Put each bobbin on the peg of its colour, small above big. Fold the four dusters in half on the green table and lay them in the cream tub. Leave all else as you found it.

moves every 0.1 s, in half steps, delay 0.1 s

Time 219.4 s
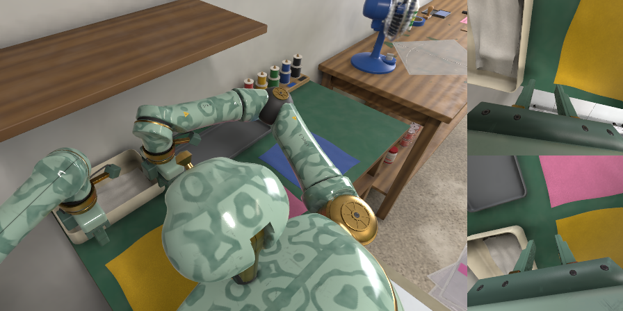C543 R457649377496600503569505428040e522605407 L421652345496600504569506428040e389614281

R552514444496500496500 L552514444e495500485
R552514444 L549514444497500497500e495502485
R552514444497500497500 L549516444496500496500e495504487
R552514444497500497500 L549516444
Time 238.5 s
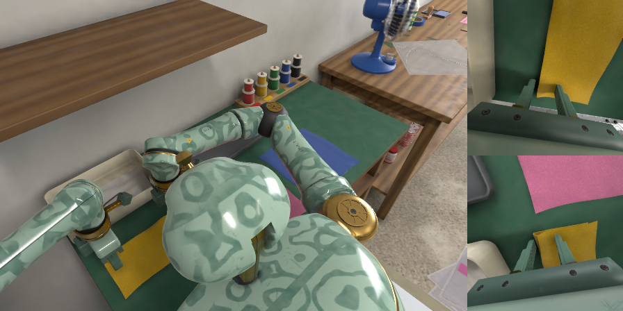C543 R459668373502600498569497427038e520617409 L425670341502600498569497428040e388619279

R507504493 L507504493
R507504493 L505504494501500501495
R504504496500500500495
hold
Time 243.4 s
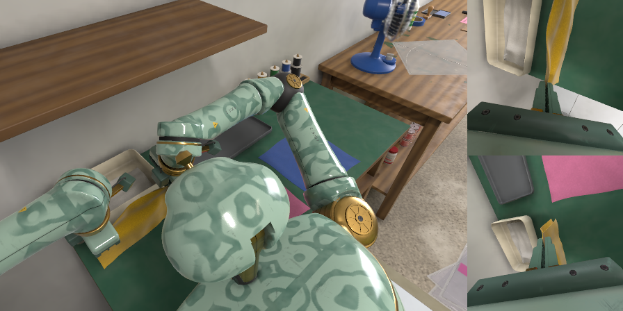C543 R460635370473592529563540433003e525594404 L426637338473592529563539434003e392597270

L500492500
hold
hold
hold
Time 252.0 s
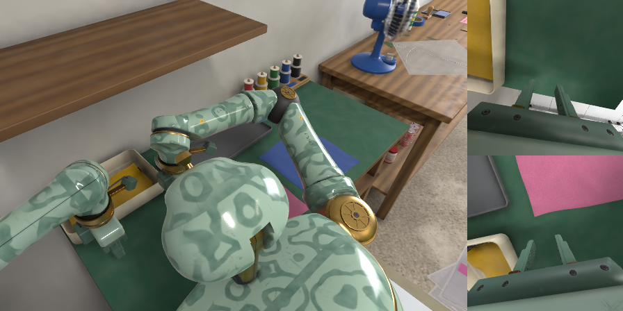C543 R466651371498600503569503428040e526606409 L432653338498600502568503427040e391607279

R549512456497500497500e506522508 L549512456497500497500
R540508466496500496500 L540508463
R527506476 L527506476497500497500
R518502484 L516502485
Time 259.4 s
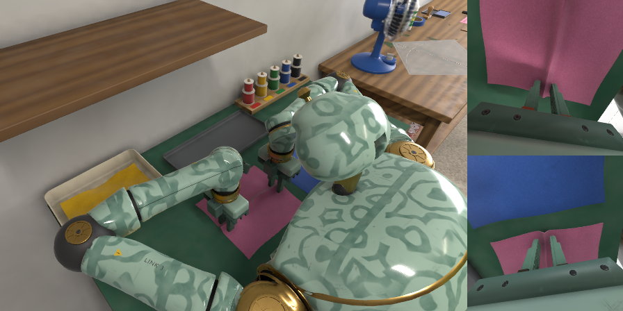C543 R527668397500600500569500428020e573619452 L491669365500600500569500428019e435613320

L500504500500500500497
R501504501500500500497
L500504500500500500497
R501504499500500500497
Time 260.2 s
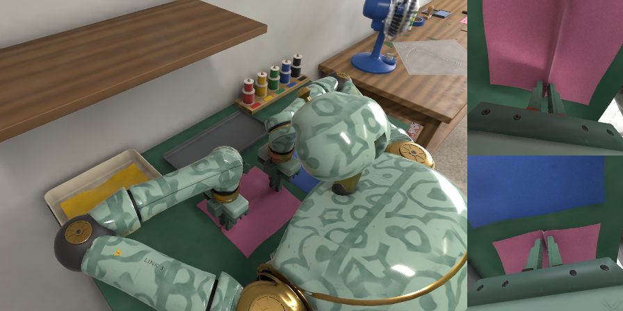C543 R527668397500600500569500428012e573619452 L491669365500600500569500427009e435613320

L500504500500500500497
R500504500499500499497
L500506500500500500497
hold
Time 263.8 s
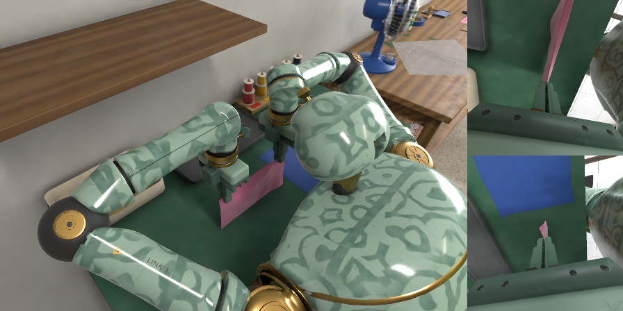C543 R527639397503600496569495428002e574602448 L492641365504600497569495428003e440594314

R501498499
hold
hold
hold
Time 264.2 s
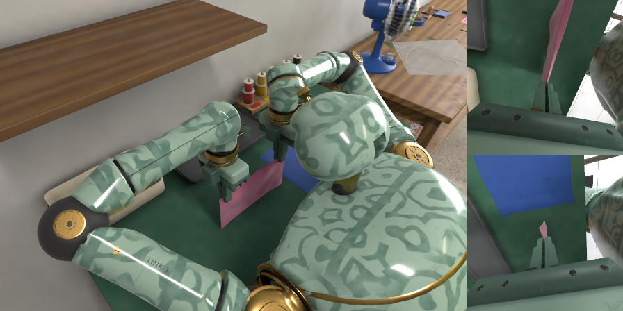C543 R527639397503600496569495428002e574602448 L492641365504600497569495428003e440593314

L500500500
hold
hold
hold
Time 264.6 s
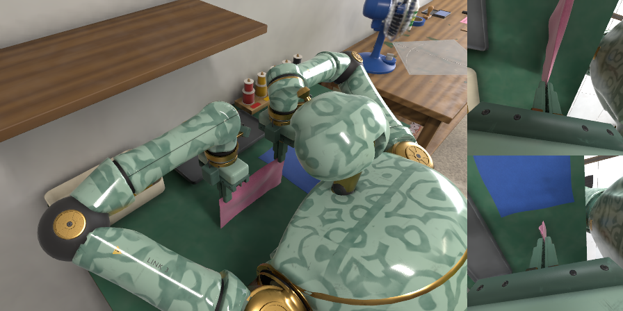C543 R527639397503600496569495428002e574602448 L491641365504600497569495428003e440593314

hold
hold
hold
hold
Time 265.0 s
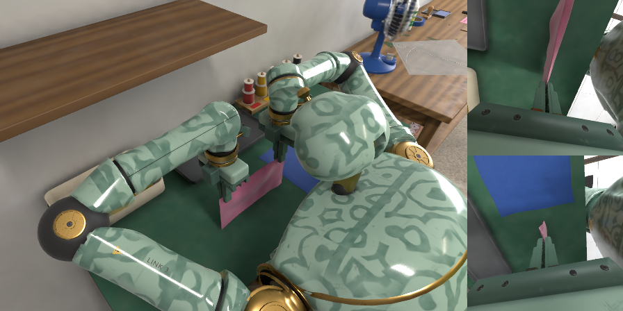C543 R527639397503600496569495428002e574602448 L492641365504600497569495428003e440593314

hold
hold
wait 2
R499502501 L500502500
R496504504499500499500 L497504503499500499500
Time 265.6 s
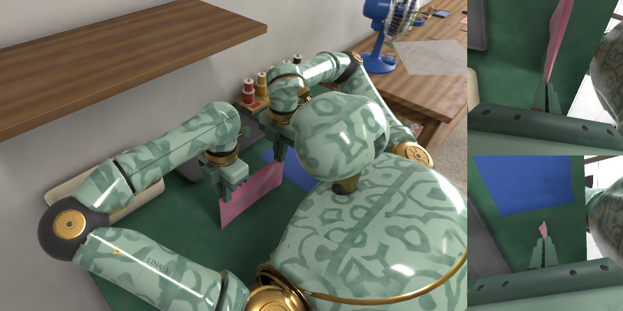C543 R527639397503600496569495428002e574602448 L492641365504600497569495428003e440593314

R492508509 L493508507
R488512513499500499500 L488512513496500499500
R485516516497500497500 L485518516
R482518519497500497500 L483520517497500497500
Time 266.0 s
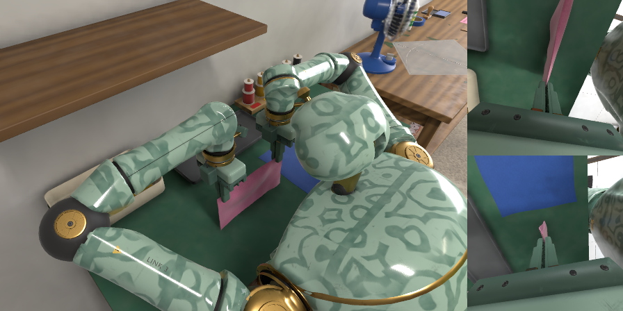C543 R525641399504600495569494428002e574603448 L490643367505600495569493428003e440595315

R481520520 L483520517497500497500
R482520519499500499500 L483520517497500497500
R484520520497500497500 L483520517497500497500
R482522519497500497500 L483522517
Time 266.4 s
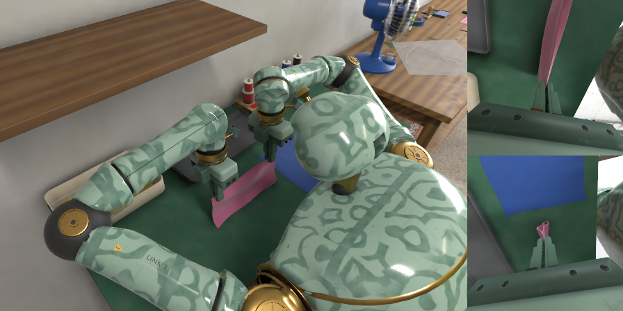C543 R521645403506600493569491428002e574605449 L486647370507600493569490428003e439599317

R482524519497502497500 L483522517499500499500
R485524516497500497500 L485524516497500497500
R485524516 L483524517
R485524516499500499500 L483524517499500499500
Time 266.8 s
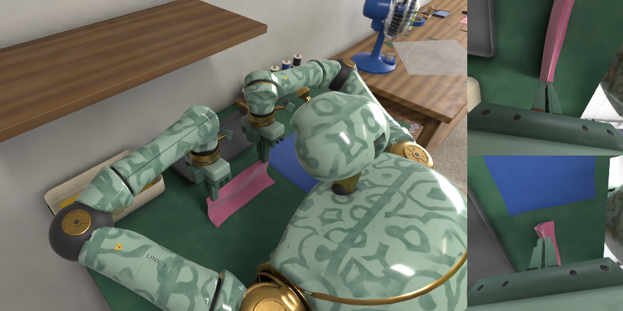C543 R518650407509599491568487428002e573608450 L483652374509599491568487428003e438604319

R483524517497500497500 L485522516499500499500e498528514
R483524517 L485522516497500497500
R485524516499500499500 L485524516
R485524516499500499500 L485524516497500497500
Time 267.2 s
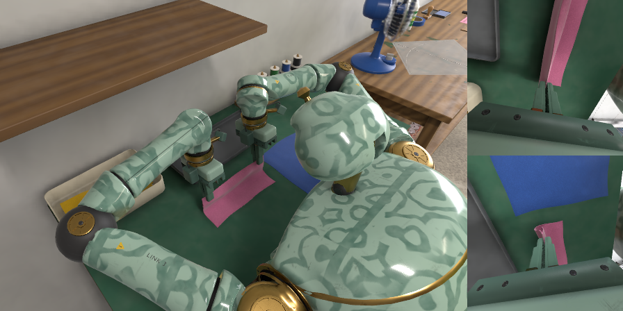C543 R514655411510599489568485429002e571611450 L479657378510599489568485428003e437609322

R485524516497500497500 L483522517
R483524517 L483522517499500499500
R485520516 L485520516
R486516515 L488516513
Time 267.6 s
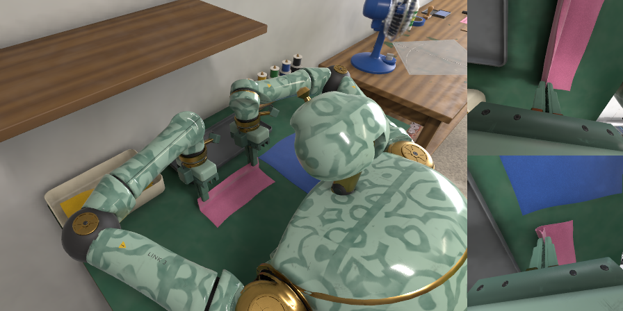C543 R511661414512598487568482429002e569614450 L476663381512598487568482429003e437613324

R490510510 L490510510
R494506506 L494504506
R499502501
L501500501
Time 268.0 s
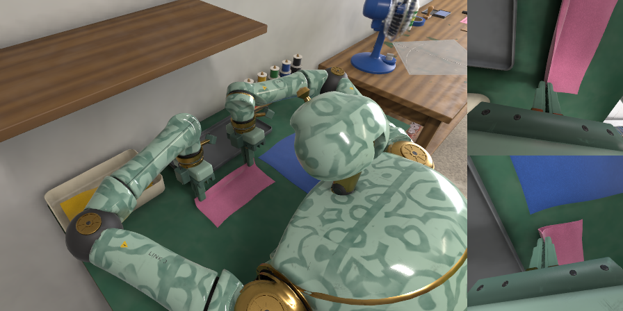C543 R508663417512598487568483429002e568615450 L473665384512598487568482429003e437616325

hold
hold
R501498499500500500540 L501498499500500500540
R501498499500500500540 L500498497500500500540
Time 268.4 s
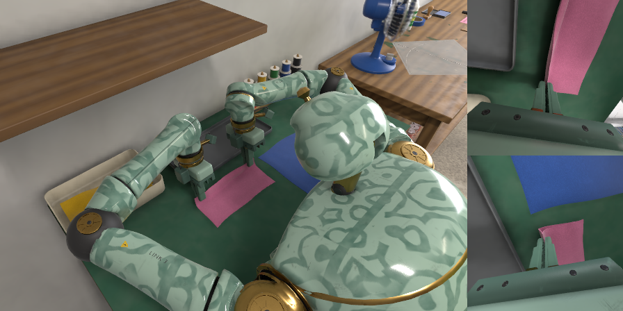C543 R508664417512599487568483429002e568615450 L473666384512598487568482429003e437616325

R500498500500500500526 L501498499500500500540
L501498499500500500514
R501500499
hold
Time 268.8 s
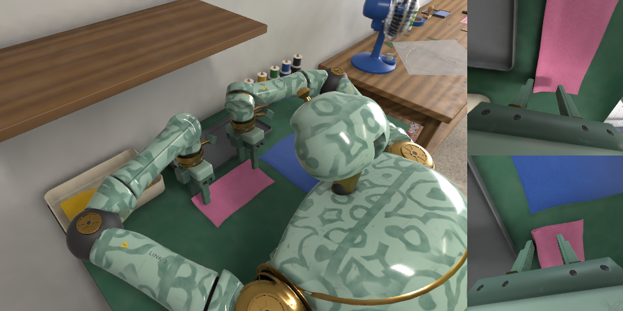C543 R508663417512598487568483429046e568615450 L473665384512598487568482429046e437616325

L500500500
hold
hold
L501498499
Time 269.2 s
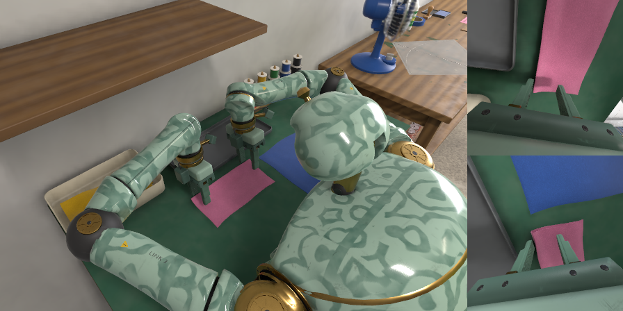C543 R508664417512598487568483429046e568615450 L473665384512598487568482429046e437616325

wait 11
R500500500501500501495 L500500500503500503495
R499500501504500504500 L497500503504500504500
R497502503507500507500 L496502504509500505497
R496504504509500508500 L496502504510500507500
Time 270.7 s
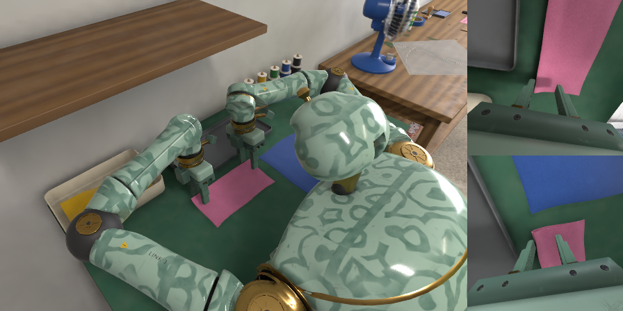C543 R508664417510599489568485429041e568615450 L473666384510599489568485428040e437616325

R496506504510500510500 L496506504510500510500
R497508503510500510500 L496508504510500510500
R500512500507500507497 L499512501509500508500
R501512499506502506497 L501510499506500506500
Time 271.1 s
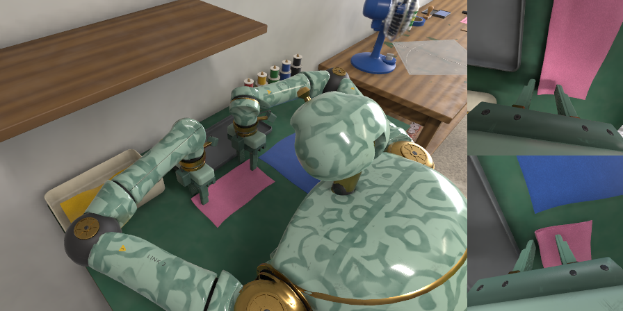C543 R507666418504600496569495428040e570615450 L472667385504600496569495428040e436617324

L503506497
R501502499501500501500 L501502499
hold
hold
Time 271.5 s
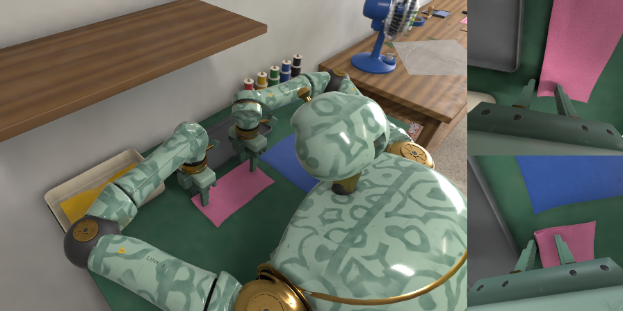C543 R507667418502600498569497427038e570616451 L472669385502600498569497428040e436618323

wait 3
R501500499 L501500499
R501502499 L501502499
R503504500 L501504499
L500504500
R500502500 L500502500
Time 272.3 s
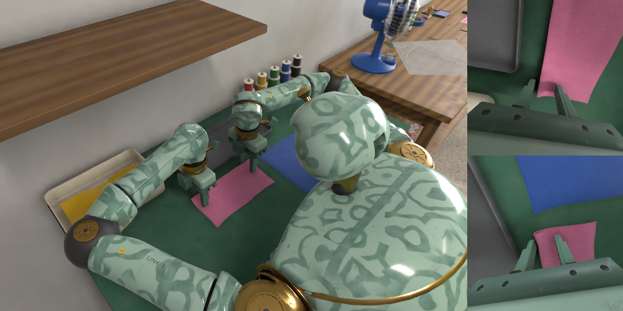C543 R507668418502600498569497427038e570617451 L472669385502600498569497428040e436619323

R500504500 L500502500
L501504499
hold
hold
R503502497500500500495 L503504497501500501495
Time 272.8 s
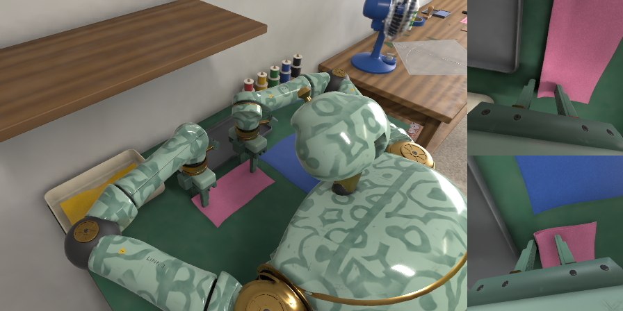C543 R507668418502600498569497427038e570617451 L472670385502600498569497428039e436619323

R504502496 L506504494
R503502497501500501496 L504504496500498500495
L503504497500498500495
hold
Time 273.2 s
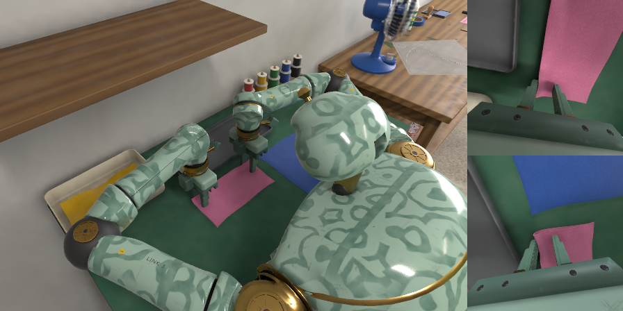C543 R508668417502600498569497427029e570617451 L473670384502600498569497428029e436619323

hold
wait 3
R503504497500500500495 L503504497501500499495
R504504496 L504504496
R503504497500500500495 L503504497500500500495
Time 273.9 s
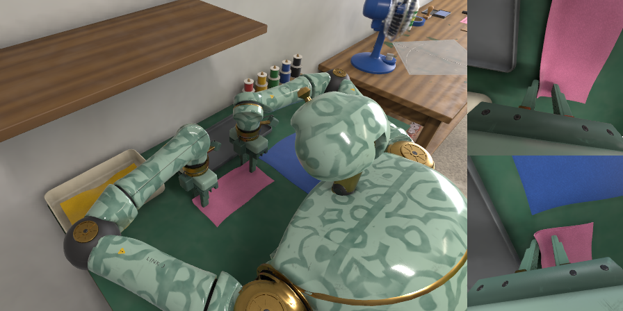C543 R508668417502600498569497427025e570617451 L473670384502600498569497428024e435619323

hold
R503504497500500500497
hold
hold
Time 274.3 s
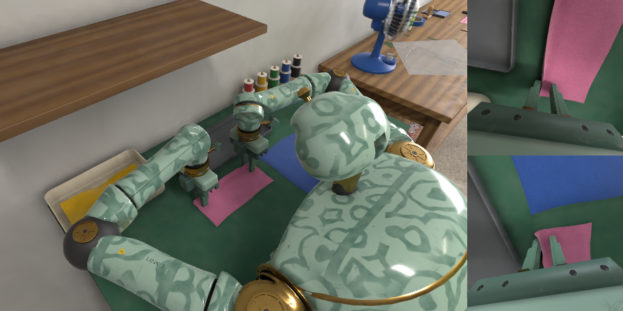C543 R508668417502600498569498427020e571617451 L473670384502600498569497428020e435618323

hold
R507502493499500499494 L506502494500500500494
R510502490 L510502490
R511502491500500500495 L508502488500500500494
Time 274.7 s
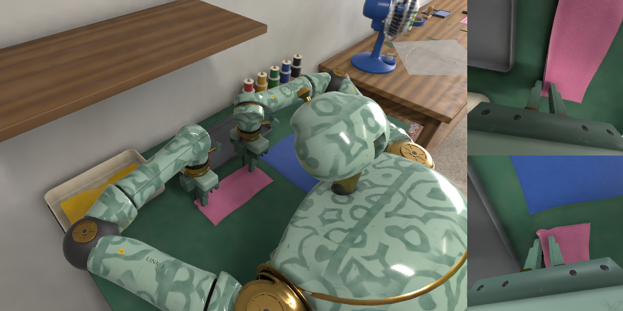C543 R509668416502600498569497427015e571617451 L474670383502600498569497428015e435618323

hold
R503502497500500500496 L503502497500500500496
hold
R504504498500500497497 L503504497500500500497
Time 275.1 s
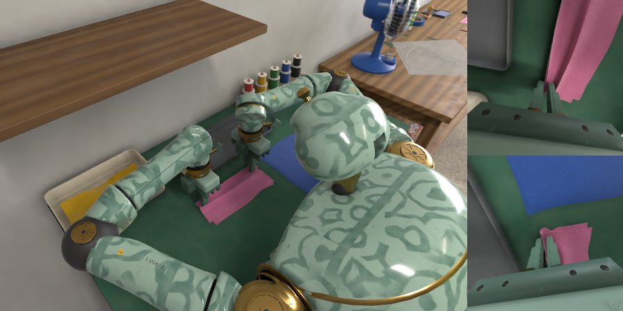C543 R509668416501600499569498427008e571617451 L474669383501600498569498428009e435618322

hold
L501506499
hold
R504506498499500499497 L501506499499500499497
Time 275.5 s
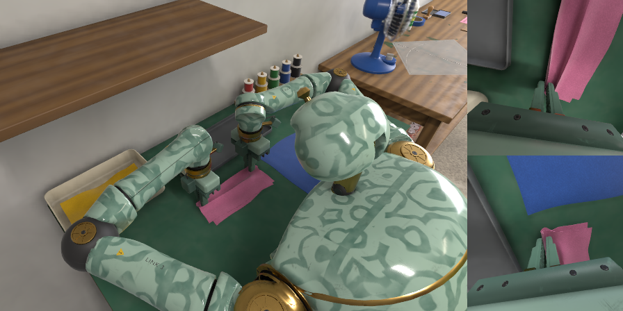C543 R509667416502600499569498427006e571616451 L474669382501600499569498428006e435618322

L503506500499500499504
L501506501500500500504
L500506500
L500506500
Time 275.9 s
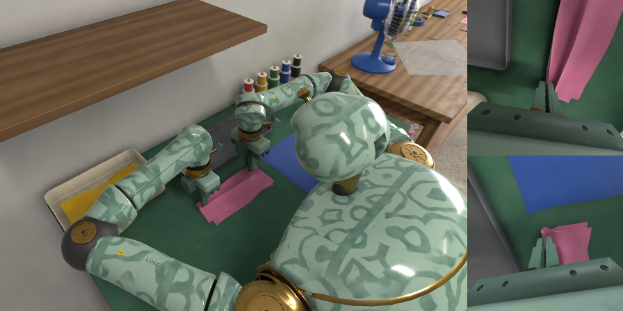C543 R509667416501600498569498428005e571617451 L475669382502600498569497428004e435618322

R504508498500500497504
hold
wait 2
R506502500500500500500 L500502500501500501500
R507496498501500501500 L501496499503500503500
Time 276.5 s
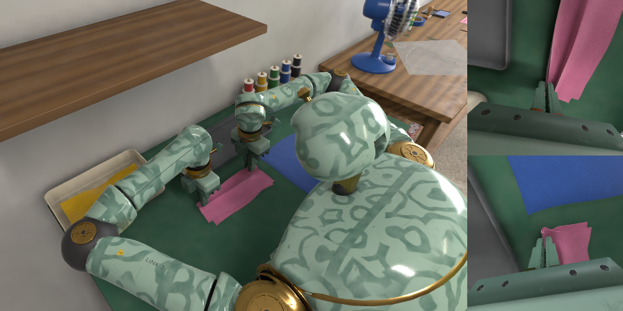C543 R509667415502600498569498428005e571616451 L475669382502600498569497428004e435618322

R507486496504500504500 L503484497506500506500
R507476496509500505504 L503472497507500507500
R504464496510500507504 L504462496510500510504
R504456496510500510500 L505456494509502511500
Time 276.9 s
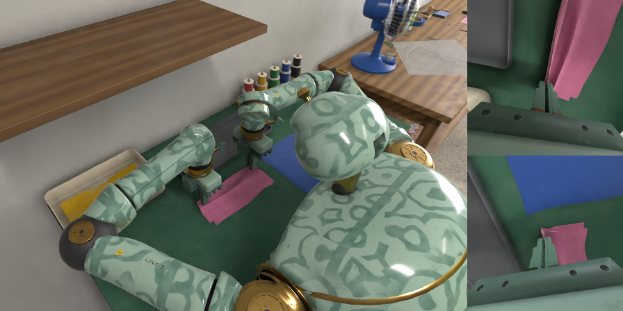C543 R510664415499600501569502428003e572615451 L475666382499600502569502428003e435615321

R504452496510500510500 L503452494509502511500
R503452497510500510500 L503452497510500510500
R500452500512500511500 L501454499513500512500
R499452501515500514500 L499454501515500514500
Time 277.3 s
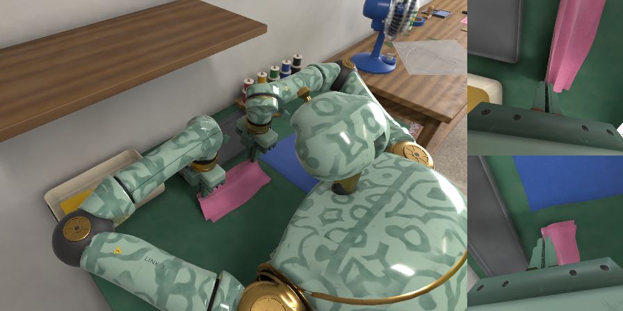C543 R510655414492599509568512428003e573608450 L476657382492599509568512428003e436608319

R497452503516500515500 L497452503515500514500
R496452504516500515500 L496452502515500514500
R496452504515500514500 L494452503516500515500
R496452504515500514500 L496452504516500515500
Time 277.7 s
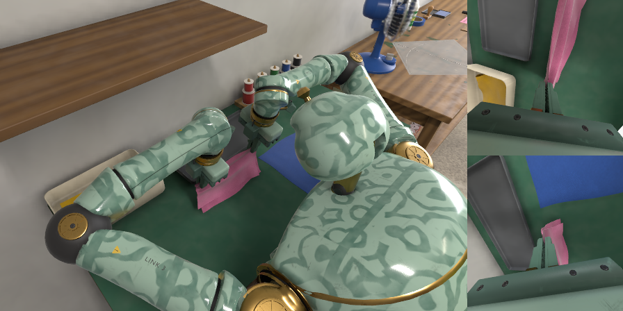C543 R510645415482596519567526430003e576602448 L475647382482596519566526430003e438601317

R497456503513500512500 L496456504513500512500
R497462503512500511500 L497462503512500511500e508482497
R497472503509500508500 L497474503509500508500
R499482501507500504500 L499484501506500506500
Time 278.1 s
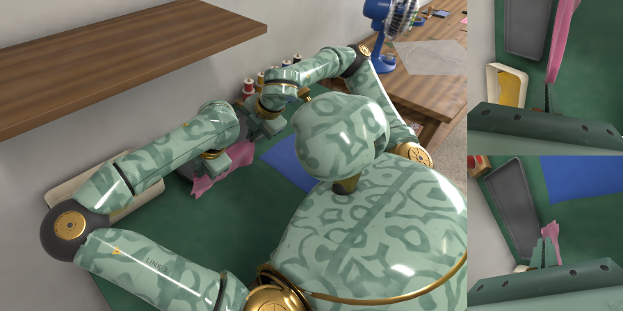C543 R509636416473592528564539433003e578596446 L474638383473592529563539433003e439596315

L500492500
hold
hold
hold
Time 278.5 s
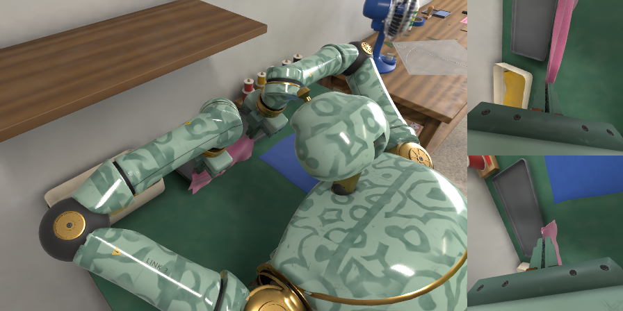C543 R509634416472591531563542434003e578594446 L474636383471591531562542434003e440595315

hold
hold
hold
hold
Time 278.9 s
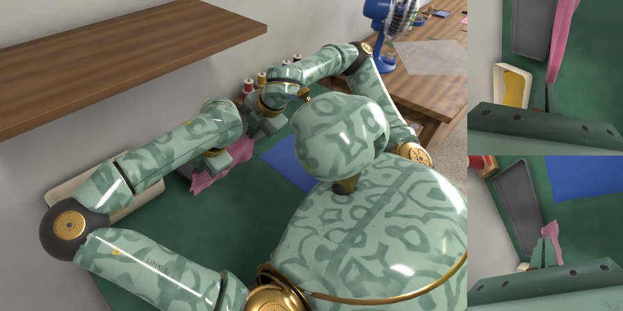C543 R509634416472591530563542434003e578594446 L474636383471591531562542434003e440595315

hold
hold
hold
hold
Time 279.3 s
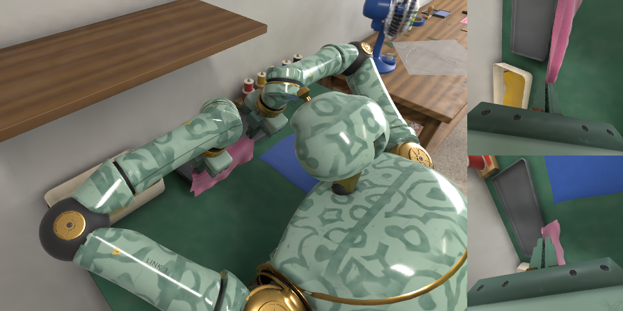C543 R509634416472591530563542434003e578594446 L474636383471591531562542434003e440595315

hold
hold
hold
hold
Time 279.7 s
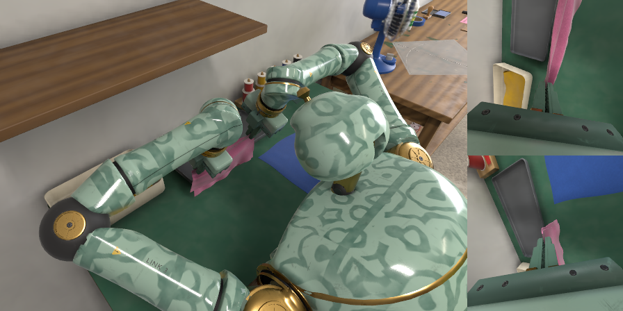C543 R509634416472591530563542434003e578594446 L474636383471591531562542434003e440595315

hold
hold
hold
hold
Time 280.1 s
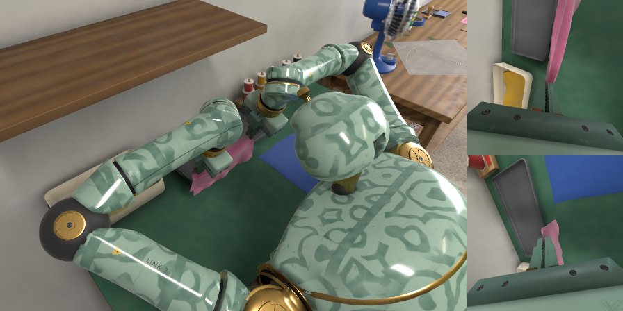C543 R509634416472591530563542434003e578594446 L474636383471591531562542434003e440595315

hold
hold
hold
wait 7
B500506500
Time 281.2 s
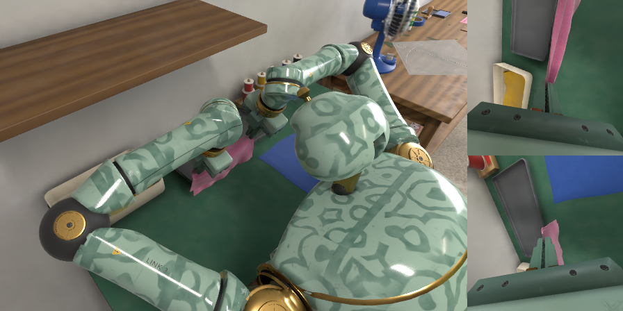C543 R509634416472591530563542434003e578594446 L474636383471591531562542434003e440595315

B500517500
B500530500
B500542500
B500552500
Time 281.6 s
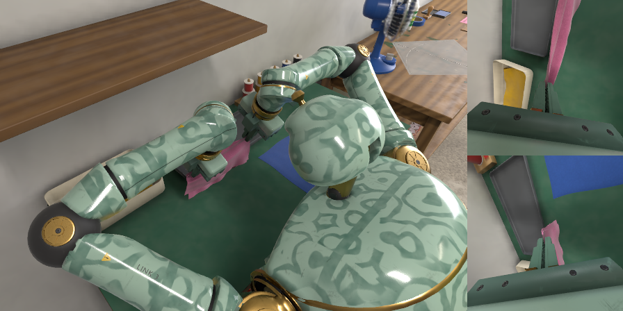C543 R504634412471591530563542434003e573594441 L470636379471591531562542434003e435595311

B501560500
B501564500
B501566500
B500565500
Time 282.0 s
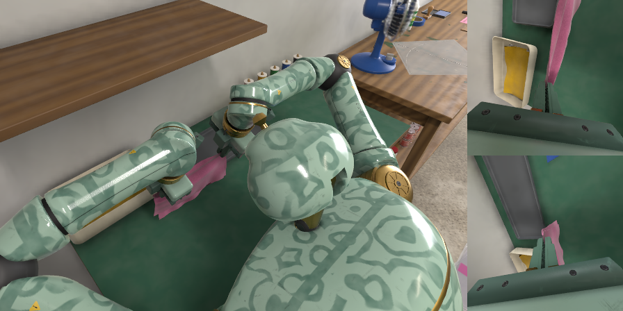C543 R487634396472591530563542434003e556594425 L452636363471591531562542434003e418595294

B500562500
L501498499 B500555500
B500545500
B500534500
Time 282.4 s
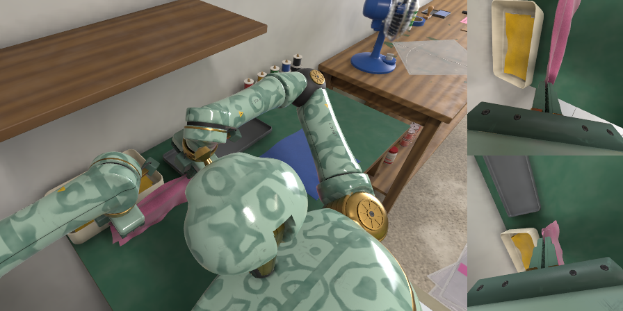C543 R468634378472591531563542434003e537594408 L433636345471591531562542434003e399595277

B500522500
hold
hold
hold
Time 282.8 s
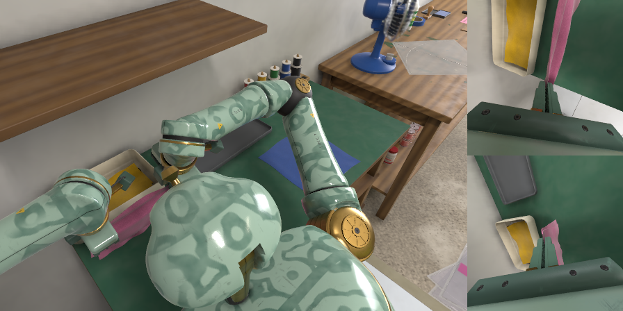C543 R460634370472591531563542434003e530594400 L426636338472591531562542434003e392595270

hold
hold
hold
hold
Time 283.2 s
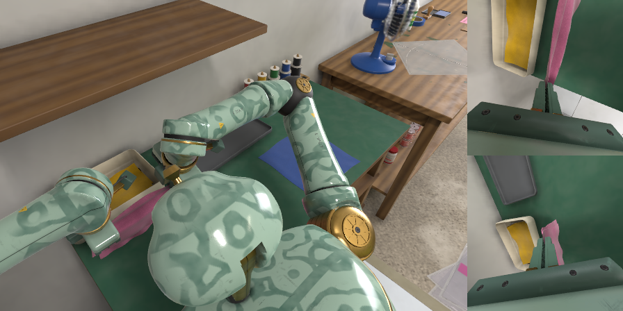C543 R461634371472591530563542434003e530594401 L426636338471591531562542434003e392595270

hold
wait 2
R499500501 L499498501
R497500503 L497498503
R492500506 L492500506
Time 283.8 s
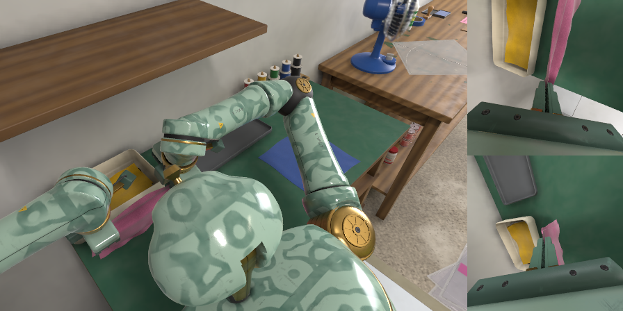C543 R461634371472591530563542434003e530594401 L426636339471591531562542434003e392595270

R486500512501500501500 L486500512501500501500
R481500517503500503500 L481500517
R478500520 L478500520503500503500
R475502523503500503500 L474500522
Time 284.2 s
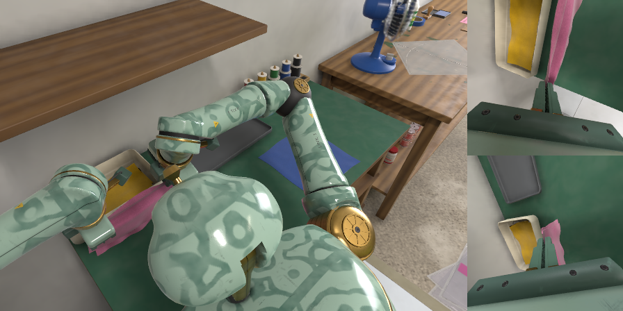C543 R457634374471590531562543435003e529595401 L423636342471590531562543434003e391597270

R471502525 L471500525503500503500
R470502526503500503500 L470500526503500503500
R470502526503500503500 L470502526503500503500
R470502526503500503500 L470502526503498503500
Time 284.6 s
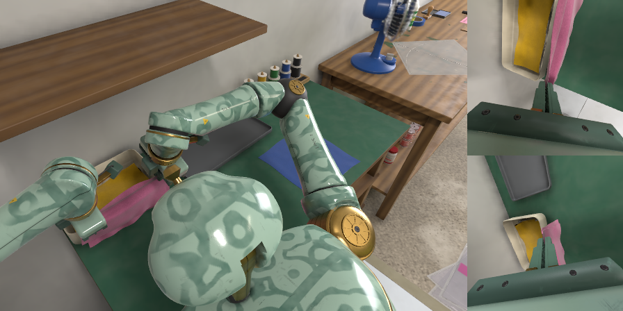C543 R451635380470590532562544435003e527596401 L416636347469589533562545435003e390600272

R472502526503500503500 L472504526503498503500
R472504526 L472504526
R472508526 L472506526
R474512525499500499500 L474510525499500499500
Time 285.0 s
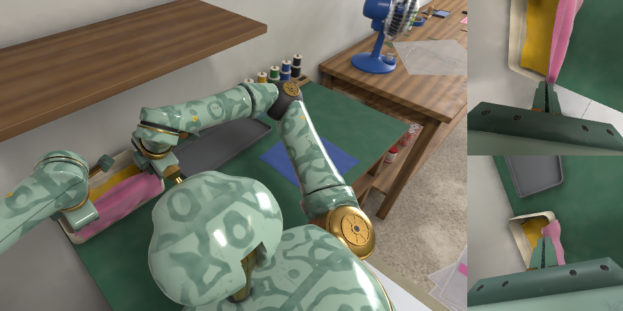C543 R445636385469589534561546436003e525597401 L410638352468589533562546436003e390603274

R475514523494500497500 L477514525496500496500
R477516525493500496500 L477514525494500494500
R477516525496500496500 L477516525494500494500
R478518523496500496500 L478516523496500496500
